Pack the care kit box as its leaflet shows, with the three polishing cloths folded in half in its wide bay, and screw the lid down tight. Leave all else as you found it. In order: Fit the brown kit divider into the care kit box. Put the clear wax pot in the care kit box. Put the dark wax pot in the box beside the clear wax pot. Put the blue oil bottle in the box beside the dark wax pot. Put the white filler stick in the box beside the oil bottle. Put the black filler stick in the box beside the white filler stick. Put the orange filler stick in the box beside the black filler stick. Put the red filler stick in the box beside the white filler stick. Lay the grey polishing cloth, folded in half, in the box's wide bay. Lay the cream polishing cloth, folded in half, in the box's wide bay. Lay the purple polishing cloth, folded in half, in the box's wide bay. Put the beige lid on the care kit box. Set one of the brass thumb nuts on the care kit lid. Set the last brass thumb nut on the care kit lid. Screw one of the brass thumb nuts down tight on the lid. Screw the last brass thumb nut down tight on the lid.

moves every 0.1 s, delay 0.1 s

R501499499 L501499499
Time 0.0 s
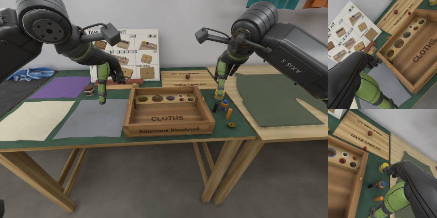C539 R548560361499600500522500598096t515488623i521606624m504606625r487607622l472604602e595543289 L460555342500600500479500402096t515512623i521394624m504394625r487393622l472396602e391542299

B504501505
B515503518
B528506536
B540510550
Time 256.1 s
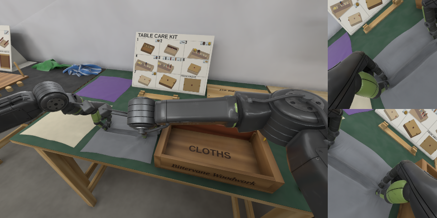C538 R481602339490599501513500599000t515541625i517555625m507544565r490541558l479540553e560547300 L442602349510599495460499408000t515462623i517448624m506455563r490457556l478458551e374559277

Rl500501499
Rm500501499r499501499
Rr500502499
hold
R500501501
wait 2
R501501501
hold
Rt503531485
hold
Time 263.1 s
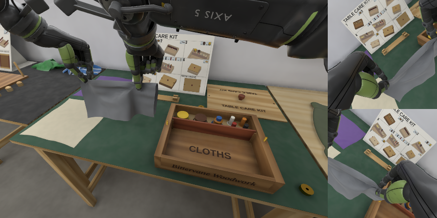C539 R481544332490599501512500599000t516541625i517555625m507545563r490543556l478541551e556507283 L441544341510599495460499408000t515462623i517448624m506455563r490457556l478458551e381545289

R517499492 L517499492
R520499491 L520499491
R522500490 L522498490
R523500490 L524499490
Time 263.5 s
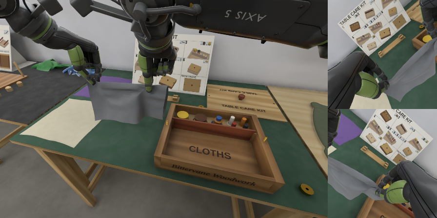C538 R491547331490599501512500599000t516541625i517555625m507545563r490543556l478541551e566510284 L451547340510599495460499408000t515462623i517448624m506455563r490457556l478458551e384548294

R524499489 L524499489
R524499489 L524499489
R524500489 L524499489e509492508
R524500489 L524499489
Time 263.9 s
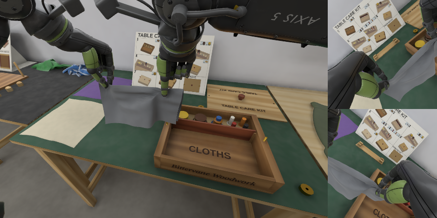C538 R501547327489599502512500599000t516541625i517555625m507545563r490543556l478541551e576510281 L461548336510599495460499408000t515462623i517448624m506455563r490457556l478458551e389546298

R524499489 L524499489
R524499489 L524499489
R524500489 L524500489
R524500489 L524500489
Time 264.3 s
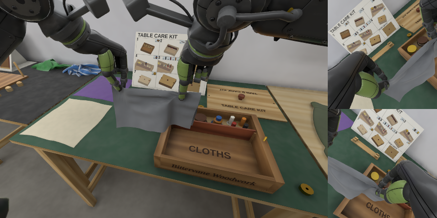C538 R511547322490599502512500599000t516541625i517555625m507545563r490543556l478541551e586511277 L471547332510599495460499408000t515462623i517448624m506455563r490457556l478458551e394542303

R524500489 L524499489
R524499489 L524499489
R524499489 L524499489
R524500489 L525499489
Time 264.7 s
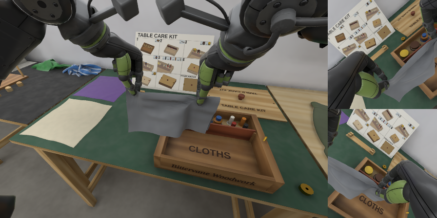C538 R521548318490599502512500599000t516541625i517555625m507545563r490543556l478541551e596513272 L481548328510599495460499408000t515462623i517448624m506455563r490457556l478458551e401539308

R524500489e521505484 L525500489
R524499489e520505483 L524500489
R523499489e519507484 L523499489
R523499489e519508484 L523499489501500499500
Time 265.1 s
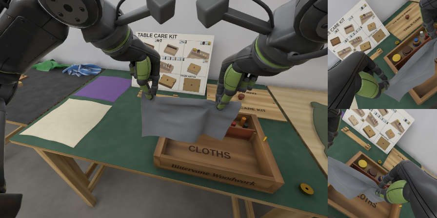C538 R532548313490599502512500599000t516541625i517555625m507545563r490543556l478541551e605516266 L492548323510599495460499408000t515462623i517448624m506455563r490457556l478458551e409535313

R524500489e519508483 L524499489
R523500490 L524499489
R523500490 L523500489
R523500489 L522501490
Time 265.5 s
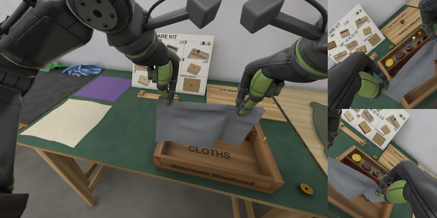C538 R542548309490599502512500599000t516541625i517555625m507545563r490543556l478541551e613520258 L502548319510599496460500408000t515462623i517448624m506455563r490457556l478458551e419531316

R522501489 L522502490
R519508491 L520508490e518494503
R515514492 L515514492
R508520494 L508519494
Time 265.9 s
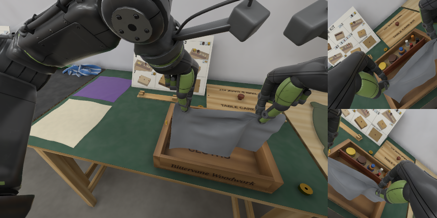C538 R551551305490599502512500599000t516541625i517555625m507545563r490543556l478541551e620526251 L512551315510599496461500408000t515462623i517448624m506455563r490457556l478458551e428528318

R502522497500501500500 L502523496
R499522497 L499523496
R498521495500500500500 L497521495
R497519492 L497518493
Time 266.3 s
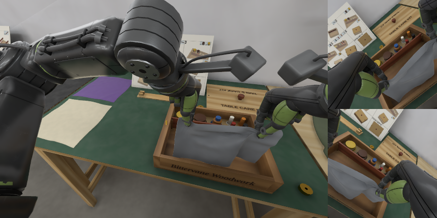C538 R553561304489599502513500599000t516541625i517555625m507545563r490543556l478541551e623531248 L513561313510599496460500408000t515462623i517448624m506455563r490457556l478458551e430532320

R497516491 L497515491
R497512491 L497513491
R497510492e503501495 L497511492
R498508493 L498508493
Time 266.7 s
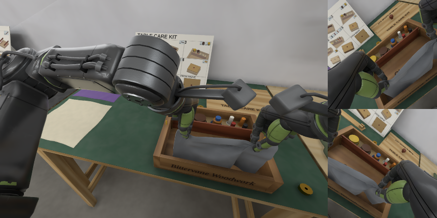C538 R552568300489599502513500599000t516541625i517555625m507545563r490543556l478541551e624534247 L512568310510599496461501408000t515462623i517448624m506455563r490457556l478458551e429535321

R498506494 L498506494
R498504496 L498505496
R498503497 L498504497
hold
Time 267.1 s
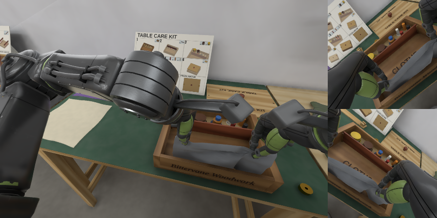C538 R551571298489599502513500599000t516541625i517555625m507545563r490543556l478541551e625534246 L512571308510599496461501408000t515462623i517448624m506455563r490457556l478458551e430536321

R499500499
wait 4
R499499500
R498499500 L498500500
hold
hold
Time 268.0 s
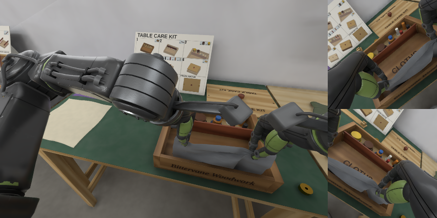C538 R551572298489599502513500599000t516541625i517555625m507545563r490543556l478541551e625534247 L511571308510599496461501408000t515462623i517448624m506455563r490457556l478458551e429536321

hold
R500501501501500500500 L500501501
R500503503 L500503503501500500500
R501505505502500500500 L501505505502500499500
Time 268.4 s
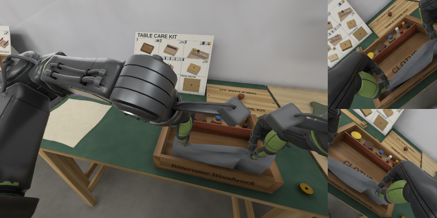C538 R551572299489599502513499599000t516541625i517555625m507545563r490543556l478541551e625534247 L511572309510599496461501408000t515462623i517448624m506455563r490457556l478458551e429537321

R501508507503500499500 L501507507503500499500
R501510509504500499500 L501510509504500499500
R501511510505500499500 L502512510505500499500
R502511510505500499500 L502512510505500499500
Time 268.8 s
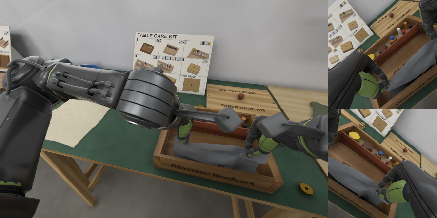C538 R552576302490599507513494599000t516541625i517555625m507545563r490543556l478541551e625537248 L512576312511599501461506408000t515462623i517448624m506455563r490457556l478458551e429539322

R503512511505500499500 L502512510505500499500
R502511512505500499500 L502511510505500498500
R502511511505500498500 L501511510504500498500
R502511511505500498500 L501512510504500499500e496506501
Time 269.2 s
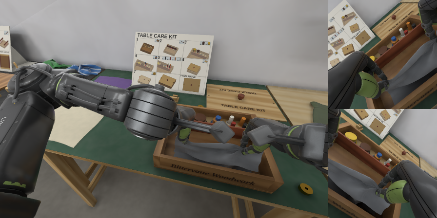C538 R553581308492599514513487598000t516541625i517555625m507545563r490543556l478541551e626541249 L514581317513599508461513409000t515462623i517448624m506455563r490457556l478458551e428543322

R502511511504500499500 L502511510505500499500
R502511510504500499500 L502511510505500498500
R502512509505500499500 L502512510505500498500
R501511509506500499500 L502512510505500499500
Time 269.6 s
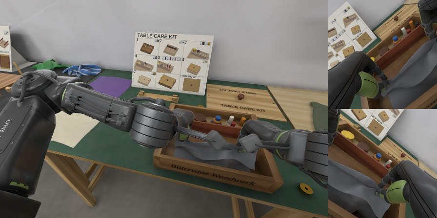C538 R555587313494598521512480597000t516541625i517555625m507545563r490543556l478541551e626545250 L515587323515598515461520410000t515462623i517448624m506455563r490457556l478458551e427547323

R502511509505500499500 L502511510504500499500
R502511510505500499500 L501511510504500499500
R502512510505500499500 L501511510505500499500
R502511510505500499500 L502511510505500499500
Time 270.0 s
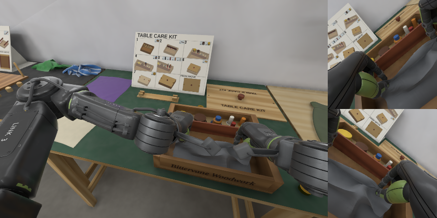C538 R556592318495596528512473595000t516541625i517555625m507545563r490543556l478541551e626549251 L516593328516596521461526412000t515462623i517448624m506455563r490457556l478458551e427552323

R502509510504500499500 L502510509504500499500
R501508509503500499500 L502508508503500499500
R501505507503500499500 L501506507503500499500
R501503504e498500502 L500503505
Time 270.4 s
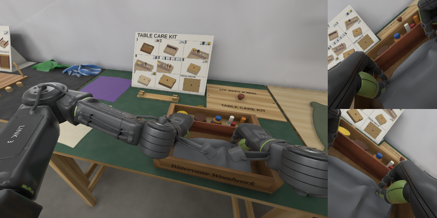C538 R557597323497594533511467594000t516541625i517555625m507545563r490543556l478541551e626553252 L517597332517595527462532413000t515462623i517448624m506455563r490457556l478458551e427556323

R500502502 L500501503501500499500
R499500501501500500500
hold
hold
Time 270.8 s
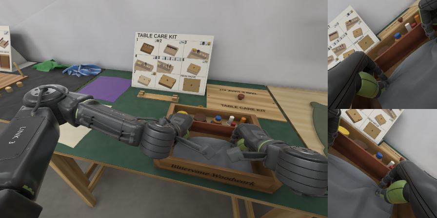C538 R557598324497594535512466593000t516541625i517555625m507545563r490543556l478541551e626553253 L517598334518594528462533414000t515462623i517448624m506455563r490457556l478458551e427557323

R500500501 L500501501
R500502503 L500502503
R500502504 L500502504
R501502503 L500502504
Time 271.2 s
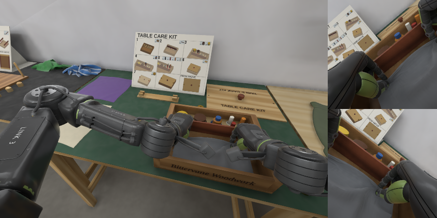C538 R557598325497594535511466593000t516541625i517555625m507545563r490543556l478541551e626554253 L518598335518594528462533414000t515462623i517448624m506455563r490457556l478458551e427557323

R501502502 L500501503
hold
hold
R500499500500500500500
hold
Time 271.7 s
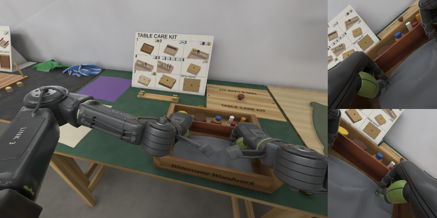C538 R558598326497594535511466593000t516541625i517555625m507545563r490543556l478541551e626554254 L518599336518594528462533414000t515462623i517448624m506455563r490457556l478458551e426558323

hold
Lt503475489
hold
Rt503530486i504474487 Lt503476489i505524488
Rt501519492i502484493m500499503r500499502l500500501 Lt502484494i503514493m500501503r500501502l500501501
Rt500501497i500498498m500499504r500499504l501498505 Lt501498499i500499499m500501504r500502506l501502505
Rt500491499i499507500m499499510r500498509 Lt500506501i498490501m500500507
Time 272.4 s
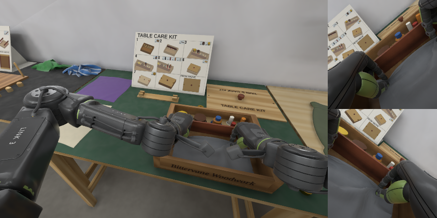C538 R558598326496594535511466593000t515541625i516555625m507544564r490542557l478541552e626554253 L518599336518594528462533414000t516462623i518448625m506456564r490458557l478458552e426558323

Rt500490500i499508501l501498507 L500500500t499508501i497490501m500500506l500501503
Rt500490500i499509501r500499505 Lt499509502i497490501m500500503r500500502l500500502
Rt499495501i499503501m500500502l500500502 Lt499509501i499497500m500500502r500500502
Rt500496501m500500502r500500501l500500501 Lt499509502m500500502l500500502
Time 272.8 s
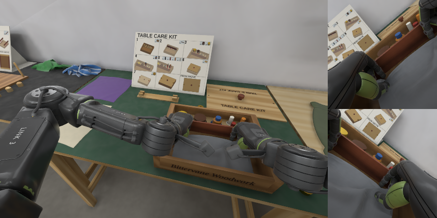C538 R558598326496594535511466593005t515533624i516562625m506544573r490541565l479539559e626554253 L518599336518594528462533414003t515465623i515437625m506456571r490459562l478460556e426558323

R499500499m500500501 Li500501500r500500502
Rt499496501 Lt499508502m500500502r500500502l500500502
Lt499508502
R499501499t499495501 Lm500500502
R499501500500500499500 L499500499t500508502r500500501l501501501
R499500500 L499499499
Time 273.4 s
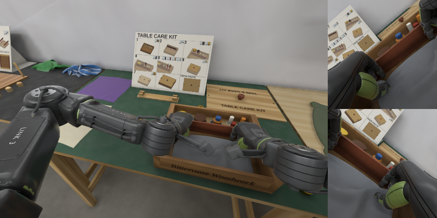C538 R558598326496594535512466593005t515533624i515562626m506544574r490541566l479539560e626554253 L518598336518594528462533414006t515467624i515438625m507456573r490459565l478460559e426558323

R500498499 L499498499t500508501
R500495499t499495501 L499496499
R499492499 L499493499
R499489499t500499500 L499489498t500502500
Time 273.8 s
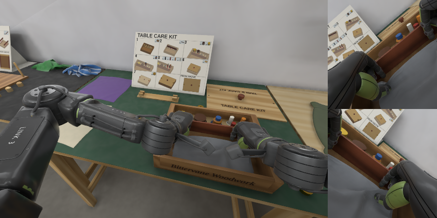C538 R558597326497594535511466593008t515530625i515562626m506544574r490541566l479539560e626553253 L518598336518594528462533414011t515473625i515438625m507456574r490460566l479461560e426557323

R499487499t501502500 L499486498t500496499
R499485498t501503500 L499485498t500494499
R498484497 L499484497t500494499
R498483497 L499483497
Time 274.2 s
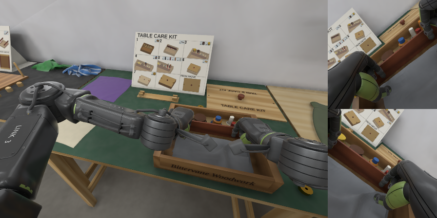C538 R558592326497594535511466593008t515530625i515562626m506544574r490541566l479539560e626551253 L518593335518594528462533414010t515472625i515438625m507456574r490460566l479461560e426554323

R499484497 L499484496t500498500
R499487496 L499487496
R499490497 L499490497e501491499
R499494498
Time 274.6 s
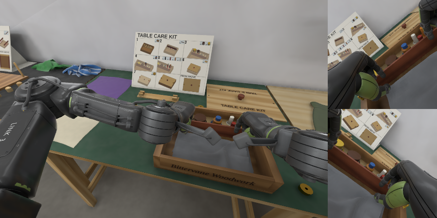C538 R557586324497594535511466593007t515531625i515562626m506544574r490541566l479539560e626548252 L518586334518594528462533414007t515469624i515438625m507456574r490460566l479461560e426551323

L499498499
hold
hold
R498495500498500501500t500493500i500507500 L498495499498500501500t500509500i500492500
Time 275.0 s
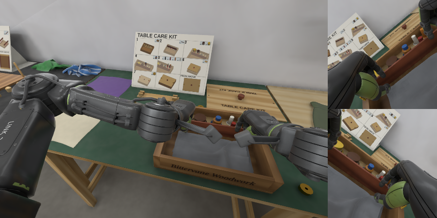C538 R557585324497594535511466593007t515531625i515562626m506544574r490541566l479539560e626547252 L517585334518594528462533414007t515468624i515438625m507456574r490460566l479461560e426549323

R497491500495500501500t500482500i500518500 L497490499496500501500t500518500i500482500
R496486500493500501500 L496485500494500501500
R495483499492500502500 L494483500492500502500m500501500
R494481499491500502500t500496499 L494481499491500503500
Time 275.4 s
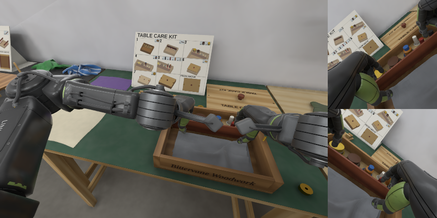C538 R556581324495596527512474596031t515516625i515579626m506544574r490541566l479539560e625544253 L516581334517596521461526411031t515484624i515421625m507456574r490460566l479461560e425547322

R494481500491500502500 L494481499491500503500
R494482500491500502500e492484507 L493482500491500502500
R492484500491500502500e490484509 L490483500491500502500
R488485502491500502500 L487484501492500502500
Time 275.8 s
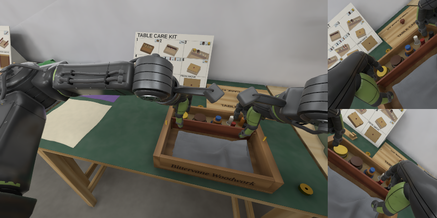C538 R554573324492599513512488598033t515514624i515580626m506544574r490541566l479539560e622538256 L513573333513599507460511409033t515486624i515420625m507457574r490460566l479461560e423543321

R486486502492500502500 L486487502492500502500
R488490502494500501500 L488491502493500501500
R492493501496500501500 L491494502496500501500
R496496500 L495497500498500501500
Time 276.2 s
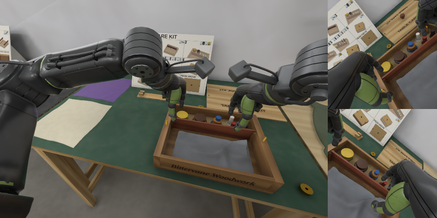C538 R548569324490599502512499599034t515514624i515580626m506544574r490541566l479539560e618533261 L508568333511599496460500408033t515487624i515420625m507457574r490460566l479461560e420541319

R499498499 L499498499
R500499499500500500500
hold
L500500499t500494500i500506500
R500499497 L501502497i500510500
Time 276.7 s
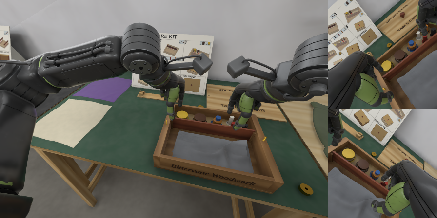C538 R548568324489599501512500599034t515514624i515580626m506544574r490541566l479539560e617532262 L507568334510599495460499408033t515487624i515420625m507457574r490460566l479461560e419541319

R501497494 L504506494499500500500t500494500i500505500
R502495491 L507510490498499501500t500496500i500505500
R503494489 L508514487498499501500t500496500i500503500
R503493488 L509515486497500500500t500496500e508502503
